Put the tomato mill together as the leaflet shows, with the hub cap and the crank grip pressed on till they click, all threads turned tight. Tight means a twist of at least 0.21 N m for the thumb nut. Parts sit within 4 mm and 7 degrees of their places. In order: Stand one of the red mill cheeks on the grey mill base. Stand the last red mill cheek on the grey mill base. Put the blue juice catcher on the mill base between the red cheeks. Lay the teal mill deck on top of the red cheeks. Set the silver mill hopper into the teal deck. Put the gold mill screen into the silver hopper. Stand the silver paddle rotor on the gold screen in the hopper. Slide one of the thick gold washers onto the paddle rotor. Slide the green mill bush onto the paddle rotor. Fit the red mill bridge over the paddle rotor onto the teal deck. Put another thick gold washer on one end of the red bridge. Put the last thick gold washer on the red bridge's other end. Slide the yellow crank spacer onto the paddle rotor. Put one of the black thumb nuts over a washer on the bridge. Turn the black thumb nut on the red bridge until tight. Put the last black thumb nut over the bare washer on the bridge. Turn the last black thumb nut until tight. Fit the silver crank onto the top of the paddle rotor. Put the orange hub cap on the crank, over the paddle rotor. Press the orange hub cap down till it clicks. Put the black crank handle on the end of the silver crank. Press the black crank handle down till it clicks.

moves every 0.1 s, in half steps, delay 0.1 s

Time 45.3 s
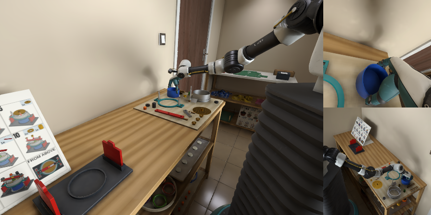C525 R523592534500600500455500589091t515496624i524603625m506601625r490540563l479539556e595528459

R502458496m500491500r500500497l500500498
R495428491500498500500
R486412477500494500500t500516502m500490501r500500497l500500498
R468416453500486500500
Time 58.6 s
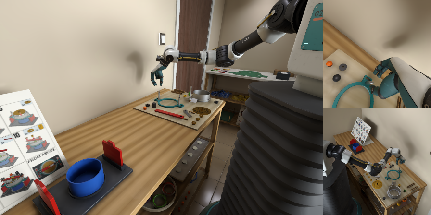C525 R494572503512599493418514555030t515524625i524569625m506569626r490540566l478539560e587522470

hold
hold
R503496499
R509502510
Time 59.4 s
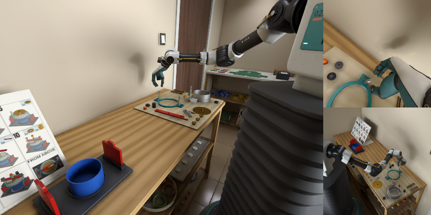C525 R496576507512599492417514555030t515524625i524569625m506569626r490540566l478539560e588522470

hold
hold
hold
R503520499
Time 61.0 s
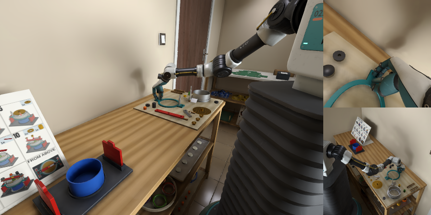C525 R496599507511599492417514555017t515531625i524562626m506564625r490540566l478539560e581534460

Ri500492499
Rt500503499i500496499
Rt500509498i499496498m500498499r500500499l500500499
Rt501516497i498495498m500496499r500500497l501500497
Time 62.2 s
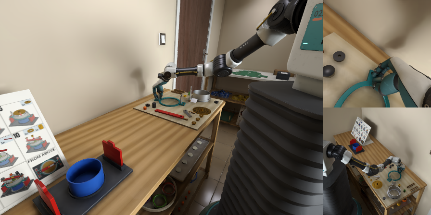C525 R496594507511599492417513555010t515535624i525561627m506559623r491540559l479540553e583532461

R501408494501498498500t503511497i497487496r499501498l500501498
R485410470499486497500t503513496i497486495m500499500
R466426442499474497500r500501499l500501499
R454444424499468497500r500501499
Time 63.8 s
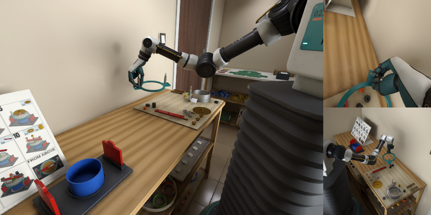C525 R467561461518598502403518487010t515534625i525560627m506558623r490543556l478541551e555530443

hold
R503496499
hold
hold
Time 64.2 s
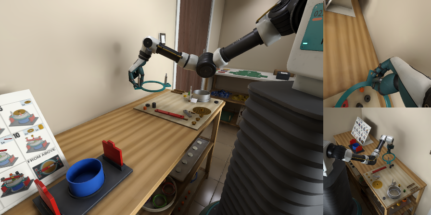C525 R467561462518598502402518487010t515534625i525560627m506558623r490543556l478541551e556530443

R503496499
hold
hold
hold
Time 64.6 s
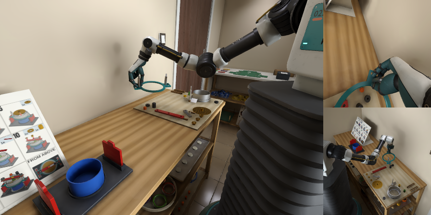C525 R467561462518598502402518487010t515534625i525560627m506558623r490543556l478541551e556530443

B501501504
B502506517
B504512536
R501494492 B505517552
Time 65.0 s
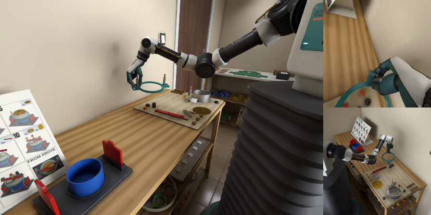C525 R460561449517598503404518480010t515534625i525560627m506558623r490543556l478541551e551530437

B506519562
B507521565
B507519560
B506516550
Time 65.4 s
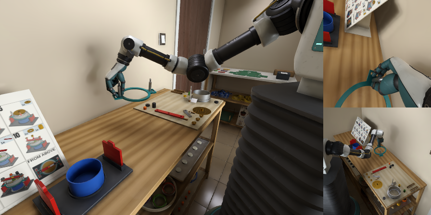C525 R446561414517598506408518465010t515534625i525560627m506558623r490543556l478541551e536530416

B503511534
B501505516
B502503513
B505506526
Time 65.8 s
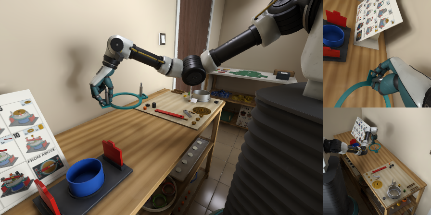C525 R442561399516598508411518459010t515534625i525560627m506558623r490543556l478541551e532530407

B509512544
B512517558
B513519564
B513518563
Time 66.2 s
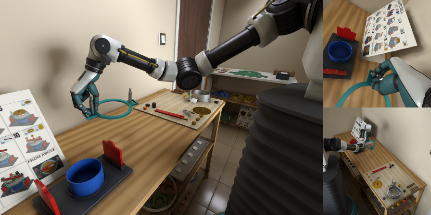C525 R434561364515598510418518446010t515534625i525560627m506558623r490543556l478541551e521530385

B511515554
B508511541
B504506523
hold
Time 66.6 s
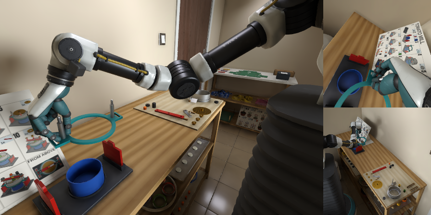C525 R431561335514598512425518436010t515534625i525560627m506558623r490543556l478541551e516530368

hold
hold
hold
hold
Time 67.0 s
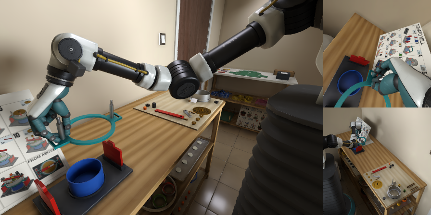C525 R431561336514598511425518436010t515534625i525560627m506558623r490543556l478541551e516530368

hold
hold
hold
R503496497
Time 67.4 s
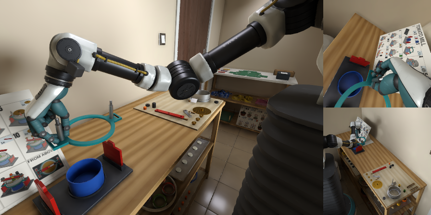C525 R431561336514598512425518436010t515534625i525560627m506558623r490543556l478541551e516530368

R504500471498498495500
R504506441494496489500
R504512419493494486500
R505520417493496486500
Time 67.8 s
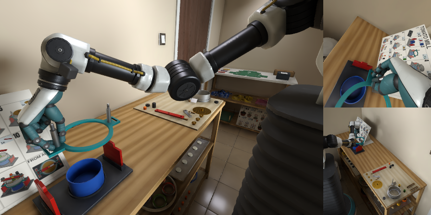C525 R431563326520598508428520434010t515534625i525560627m506558623r490543556l478541551e514528358

R505530437494496489500
R504534465496498494500
R504522486t501516495i498489496
hold
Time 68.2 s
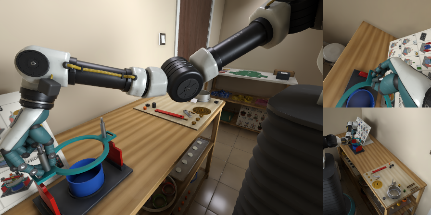C525 R432570316525597505430522432009t514535625i525561627m506558623r490543556l478541551e513525350

hold
Rt504514495
hold
Rt507513495i496489496m500497498
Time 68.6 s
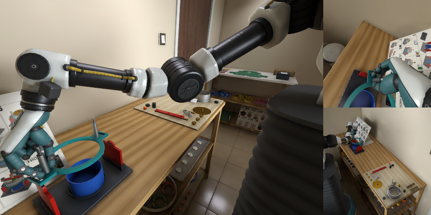C525 R432570316525597505430521432009t512536624i526560626m506559624r490543556l478541551e513525350

hold
R504492500
hold
Ri497488496m500499500
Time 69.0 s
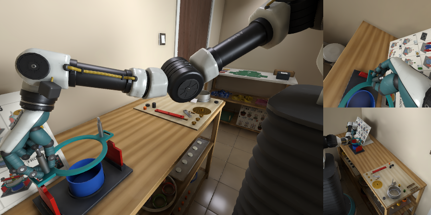C525 R432570316525597505430521432009t515536624i525561627m506558622r490543556l478541551e513525350

hold
hold
R503504503496506498500
R505510504492510499500
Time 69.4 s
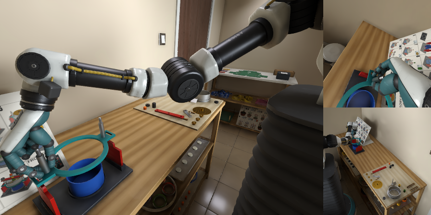C525 R432570316525597504429521432009t515536624i524561627m506558623r490543556l478541551e513525350

R505514504
R504512502
R504514500
R504512500
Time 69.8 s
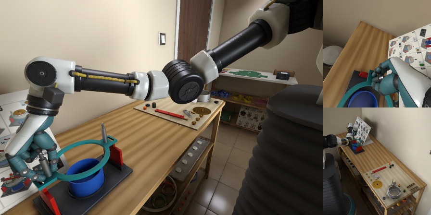C525 R432574317525597500427519434009t515536624i524561627m506558623r490543556l478541551e514527352

R504506500
hold
R504496502
hold
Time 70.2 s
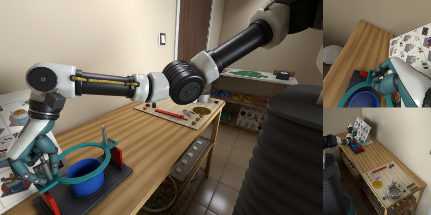C525 R432576317525597500427519434009t515536624i524561627m506558623r490543556l478541551e514527352

R504496502500502500500t503510497i498490497
Rt501503499i499497499
Rt500499500i500501500m500501500
R503496499t500497500i500504500m500503500
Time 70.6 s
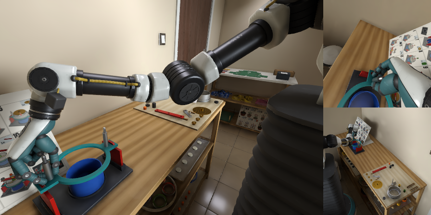C525 R432576317525597500427519434011t515534624i524562627m506559623r490543556l478541551e514528352

Rt500495500i500506500m500506500
Rt500491500i500510499m500509501r500498504l500499501
R504492500t500493500i499509499m500506502l500498505
R504466500i499507499r500498507l500499504
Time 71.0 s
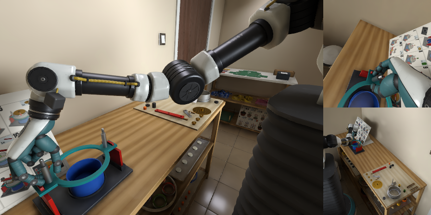C525 R432575317525597500427519435026t515527624i524568625m506567624r490541559l478540553e514527352

R504434500m500501501r500500504l500499503
R502404501500500504500i500498500r500500504l500500502
R504394500499498508500t500493500i501503500m500507500
R506418501498498519500t500481500i501515500m500519500r500500502l501500502
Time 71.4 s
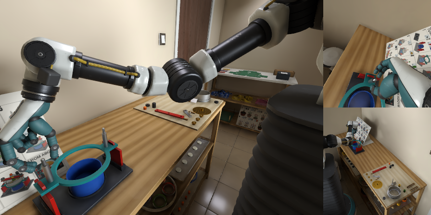C525 R432559317522597500427517434031t515524624i523572625m506569625r490541564l478540557e513526354

R509450499500498530500t500471500i500527500m500530500r500500502
R511476500500498530500t501469499i500527500m500531500l500500502
R509484499500498526500r500499501l500500502
R504490500i500508498
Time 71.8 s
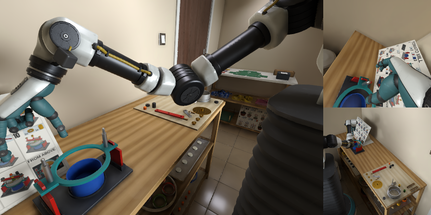C525 R432552317501600500426501433096t515489623i524604625m506606625r490540566l478539559e517533360

R503494499500500504500
hold
hold
hold
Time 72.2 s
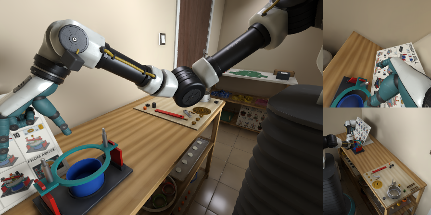C525 R432552317500600500426500433096t515488623i524602626m506606625r490540566l478539560e518533360

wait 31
B500500495
B499499484
B498499470
B498499458
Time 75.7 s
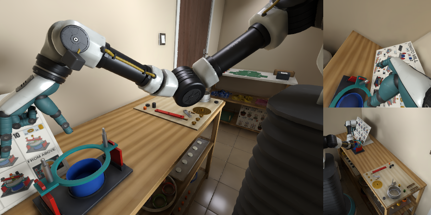C525 R432552322500600500424501435096t515488623i524602626m506607625r490540566l478539560e519533365

B498498448
B497498438
B496498430
B496498425
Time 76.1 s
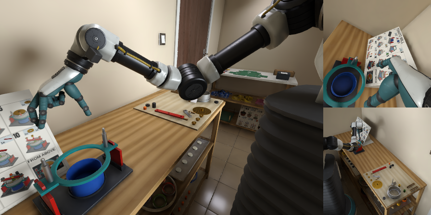C525 R433552353501600500414501448096t515488623i524602626m506607625r490540566l478539560e527533382

B496497420
B496497419
B495497420
B496498423
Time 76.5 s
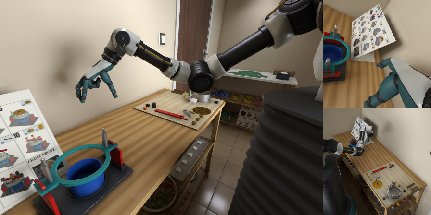C525 R444552395501600500405500469096t515488623i524602626m506607625r490540566l478539560e543533403

R503496497 B496498430
B497498436
B497498445
B498499455
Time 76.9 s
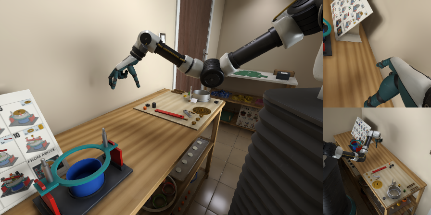C525 R462552429500600500401500489096t515488623i524602626m506607625r490540566l478539560e558533416

B498499468
B499499481
B500499491
B500499491
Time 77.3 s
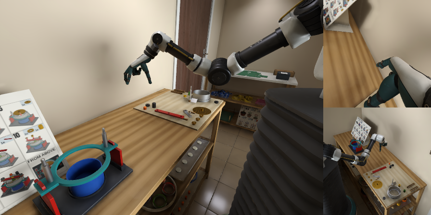C525 R471552442500600500400500497096t515488623i524602625m506607625r490540566l478539560e565533420

B500499481
B499498467
B499497454
B499496443
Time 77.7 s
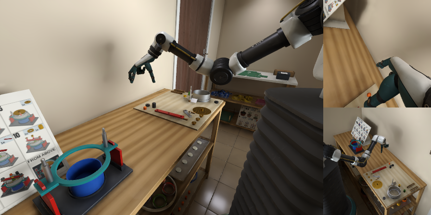C525 R478552452501600500400501504096t515488623i524602625m506607625r490540566l478539560e573533426

B499496435
B498496427
B498496423
B498495421
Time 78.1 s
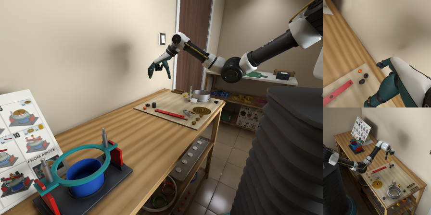C525 R505552479500600500403501523096t515488623i524602625m506607625r490540566l478539560e593533434

B499495420
B499495422
B498496427
B498496435
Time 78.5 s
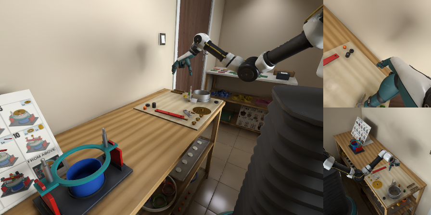C525 R542552503500600500411500545096t515488623i524602625m506607625r490540566l478539560e617533439

B499496443
B499497453
B499498465
B500499478
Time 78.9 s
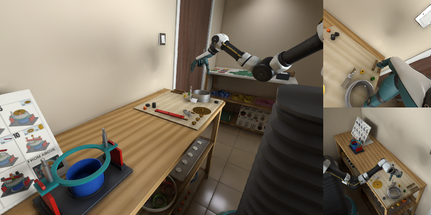C525 R570552514500600499419500558096t515488623i524602625m506607625r490540566l478539560e632533440

B500499490
hold
hold
hold
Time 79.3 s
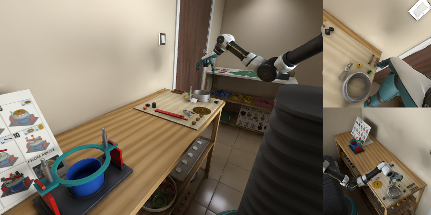C525 R575552515500600500420500561096t515488623i524603625m506607625r490540566l478539560e634533440

hold
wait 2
R498520499500492500500
R497548501500482500500
R499574502500474500500
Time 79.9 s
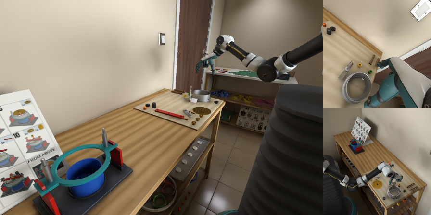C525 R574557516500600499417501556096t515488623i524603625m506607625r490540566l478539560e634534439

R498584504502470501500
R499586502502470501500
R499578502502474501500
R500562500500484500500
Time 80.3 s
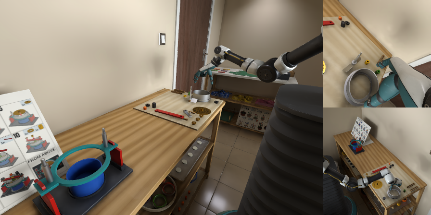C525 R574575517500600500407500537096t515488623i524603625m506607625r490540566l478539560e633534439

R499548497500492500500
R499526497
hold
hold
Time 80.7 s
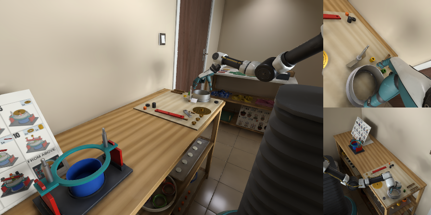C525 R574582517500600500406500534096t515488623i524603625m506607625r490540566l478539560e631533439

hold
R502496496
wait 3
Rt500497499i500507497m500502499r500500501
Rt500489495i499515493m500508496r499501514l501498506
Rt499482490i498522487m499514491r497523541l499506529
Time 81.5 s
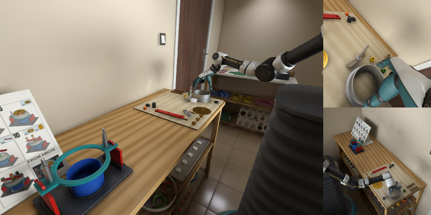C525 R574582517500600500406500534096t516484621i523607624m506609624r490539570l479539561e631533439

Rt498481487i498521485m498515489r494564545l494540544
Rt499487488i499516487m498515488r497581524l488577523
Ri500510490m499511492r501562499l492578492
Rt501497496i500504495m500506495l495543483
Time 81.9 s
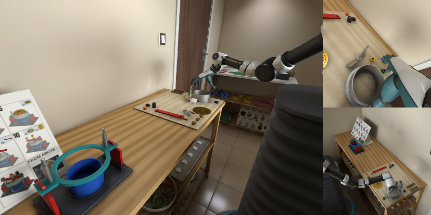C525 R574582517500600500406500534096t514464607i521629608m504628610r486617612l469609598e631533439

Rt501499499r501514492l501515487
R502498496t501504504i500493505m500495504r500502501l503500500
R501514498t500505505i500494505
R499532497502500501500
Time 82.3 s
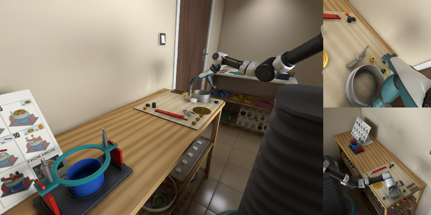C525 R574583517500600500406500534096t515467609i521626611m504626612r488627609l471622588e631533439

R499536497t500502501i500499500m500499500
R499530497t500508504i499496502m500498500
R499520497t500501501i500499500m500499500
R500516496t500505503i500497502m500498501r500495504l501496504
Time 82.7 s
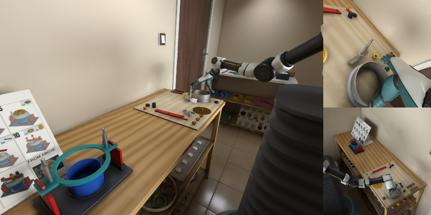C525 R574591518500600500406500534096t515472613i521622612m504624612r488625610l471621588e629533439

R502508496t500496498i500499502m500498503r500494504l501495505
R501502498t500501501m500497503r500494504
Ri500497503m500497504r500494504l500496504
Rt500502502i500495504m500496504r500495503l500496504
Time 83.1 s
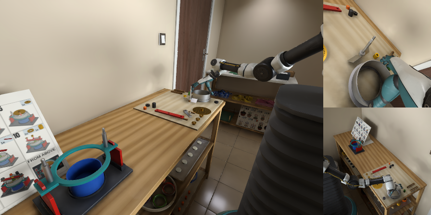C525 R574593518500600500406500534096t515472614i521621615m504621616r488618615l472616594e628533439

Rt500502502i500495504m500495504r500495503l500495504
Ri500494504m500494504r500495503l500495504
Rt500503502i500494504m500494504r500496503l500496503
Rt500505502i500498501m500494503r500496503l500496503
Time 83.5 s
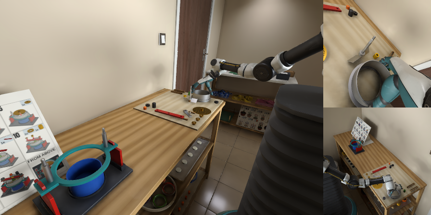C525 R574592518500600501406500534096t515475616i521616619m504614621r488612619l472609599e628533439

Rt500503502m500494503r500495503l500493505
Rt500501500i500494502m500498500l500496503
Rt500510504i500488505m500495501
Rt500522507i500484506m500492501
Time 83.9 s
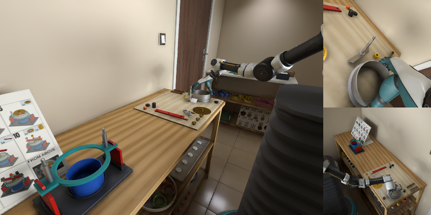C525 R574592518500600501406499534096t515477617i521614620m504612622r488608622l472604603e628533439

Rt500528508i499482506m500491502
R500494496r500495501
R500482496i499481506m500490502r500494501
R500462496i499480506
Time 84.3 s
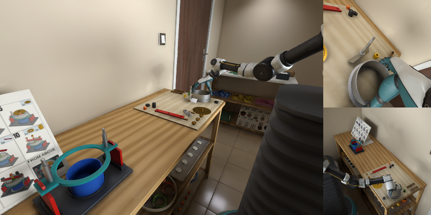C525 R574592517500600500406500534096t517480619i521615620m504613622r487607621l472603603e629533439

R501432498t498525505
R499408497
R492396492499498502500t496524505r501496501
R482396486499496502500
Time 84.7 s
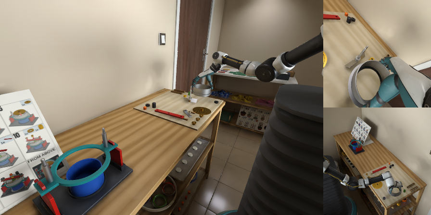C525 R573576517500600501406499534096t517480620i521615619m504613622r487608621l472603603e632533440

R468402478500494500500
R453410469500492500500
R440426457500490500500
R434442445500490500500t496522505i499479507m501488502r501494501
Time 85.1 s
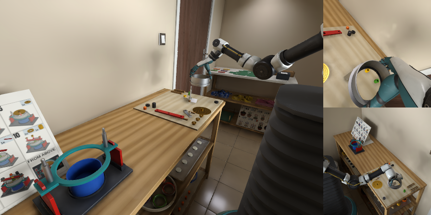C525 R564558512499600501404499529096t516480619i521615619m504613622r487608621l472603603e626530440

R431460433500488500500
R431470427500488500500
R431480422498490499500t496522505r501496501
R435486424500490500500
